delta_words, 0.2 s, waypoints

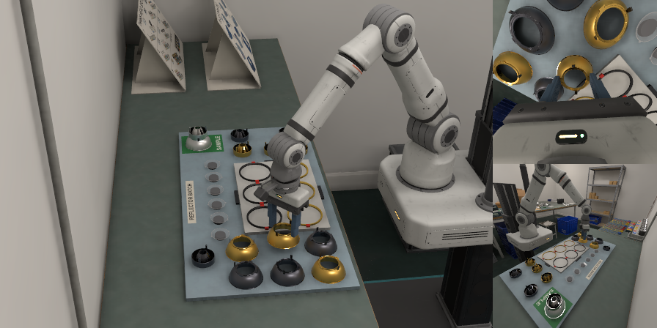R 93 1094 1399, 0 100 0, -79 0 62, 57. Base. Camera 1166, 0 54 84, 100 0 0

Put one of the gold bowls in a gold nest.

R right 10 up 15 away 42 ccw 9 close 4 B500500500
